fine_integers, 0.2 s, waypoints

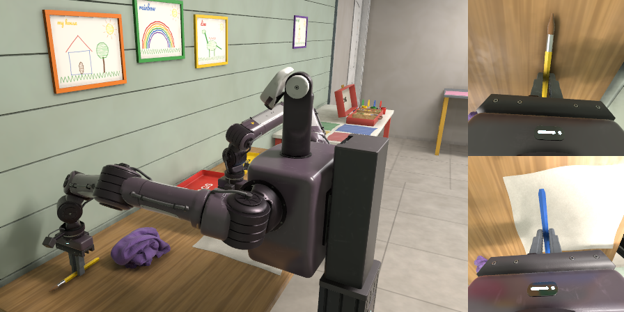R 355 -201 881, 0 0 -100, -100 -2 0, 12. L 644 247 795, 0 0 -100, 100 8 0, 12. Base. Camera -282 856 1486, 49 -81 -31, -86 -52 0
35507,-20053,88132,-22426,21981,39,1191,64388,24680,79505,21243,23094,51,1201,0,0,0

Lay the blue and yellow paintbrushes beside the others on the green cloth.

35498,-20070,88133,-22428,21985,29,851,64350,24648,81823,21239,23085,37,906,-10,-3,-1
